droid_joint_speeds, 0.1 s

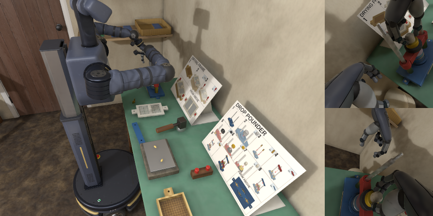R joints 85 -12 -92 83 58 -62 44, 427 268 156, 5 -3 -100, 53 85 0, 21, tips 14 27 125, 24 64 125, 6 64 126, -10 43 56, -22 42 51. L joints 72 101 -83 114 98 -43 -16, 420 442 151, 0 0 -100, -90 43 0, 51, tips 15 -14 125, 24 -80 125, 6 -78 126, -10 -40 66, -22 -39 60. Torso joints 690. Base. Camera 116 -995 837, 23 76 -61, 96 -27 2

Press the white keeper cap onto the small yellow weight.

[0.00, 0.00, 0.00, 0.00, 0.00, 0.00, 0.00, 0.72, -0.002, -0.009, 0.001, 0.000, 0.019, 0.000, 0.000, 0.019, 0.000, 0.000, 0.000, 0.000, 0.000, 0.000, 0.000, 0.00, 0.00, 0.00, 0.00, 0.00, 0.00, 0.00, 0.50, 0.000, 0.000, 0.000, -0.010, -0.019, 0.000, 0.000, 0.010, 0.000, 0.000, 0.000, 0.000, 0.000, 0.000, 0.000, 0.000, 0.000, 0.000, 0.00]
